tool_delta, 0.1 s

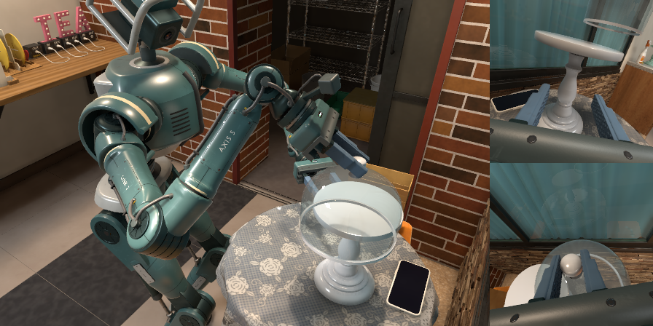R 189 360 554, 77 57 -27, -32 -1 -95, 27. L 215 623 828, 24 4 -97, -97 -1 -25, 60. Base. Camera 1562, -1 54 84, 100 1 0

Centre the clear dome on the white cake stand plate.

R522456512509501494473 L500500500 B500500500
